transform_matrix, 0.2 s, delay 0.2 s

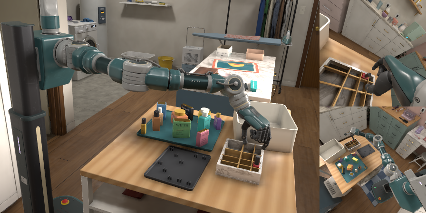R 236 -870 122, -1 -2 -100, 9 -100 1, 31, tips 15 15 124, 15 79 125, 7 44 72, -10 40 66, -22 40 59. Base. Camera -724 -1141 618, 76 54 -37, 59 -80 4
matrix: 0.996 0.086 -0.013 0.236 0.085 -0.996 -0.016 -0.870 -0.014 0.015 -1.000 0.122; gripper: 0.031; thumb: 0.015 0.015 0.124; index: 0.015 0.079 0.125; middle: 0.007 0.044 0.072; ring: -0.010 0.040 0.066; little: -0.022 0.040 0.059
base: 0.000 0.000 0.000

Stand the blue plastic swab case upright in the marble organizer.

matrix: 0.887 0.462 0.001 0.267 0.461 -0.887 -0.020 -0.771 -0.009 0.018 -1.000 0.127; gripper: 0.032; thumb: 0.015 0.014 0.124; index: 0.015 0.080 0.125; middle: 0.006 0.043 0.074; ring: -0.010 0.040 0.065; little: -0.021 0.039 0.060
